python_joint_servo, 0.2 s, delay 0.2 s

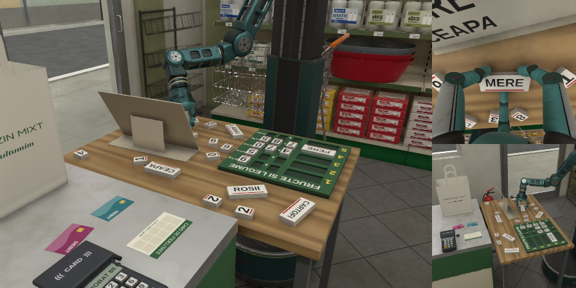R joints 20 22 66 40 -84 93, 510 -82 20, 1 0 -100, -44 -90 -1, 57, tips 0 -36 153, 32 19 153, -32 18 153. Torso joints 811. Base. Camera 1302 751 500, -69 -59 -42, -65 76 0
arm.servo_j([0.353, 0.391, 1.148, 0.703, -1.474, 1.624])
arm.gripper.move(0.057)
arm.move_thumb(0.000, -0.036, 0.153)
arm.move_index(0.032, 0.019, 0.153)
arm.move_middle(-0.032, 0.018, 0.153)
torso.move(0.811)
base.move(0.000, 0.000, 0.000)

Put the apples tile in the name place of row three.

arm.gripper.move(0.039)
arm.move_thumb(0.000, -0.033, 0.151)
arm.move_index(0.027, 0.015, 0.152)
arm.move_middle(-0.026, 0.014, 0.151)
